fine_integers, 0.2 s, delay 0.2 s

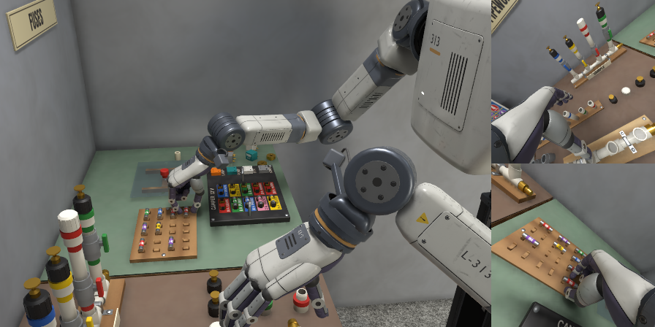R 595 -235 27, 0 0 -100, 100 0 0, 9, tips 15 30 124, 15 64 125, 7 44 74, -10 40 66, -21 39 60. L 471 298 204, 0 1 -100, -100 0 0, 96, tips 15 12 123, 21 -106 124, 4 -106 125, -13 -107 122, -28 -104 102. Base. Camera 557 707 629, -10 -88 -46, -99 11 0
59521,-23507,2652,-22249,-22147,37,897,1480,2989,12410,1536,6367,12507,651,4404,7403,-986,4001,6609,-2105,3903,5960,47119,29791,20365,-22177,22174,81,9600,1504,1198,12309,2111,-10566,12424,402,-10619,12530,-1255,-10691,12154,-2814,-10436,10223,0,0,0

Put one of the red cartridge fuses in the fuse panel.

59541,-23503,2574,-22256,-22146,33,308,1480,3389,12410,1536,5967,12507,646,4419,7346,-992,3991,6609,-2120,3952,5919,47125,29785,20348,-22178,22173,83,9600,1502,1197,12309,2111,-10565,12424,402,-10618,12530,-1256,-10692,12154,-2815,-10436,10223,-1,-11,-4
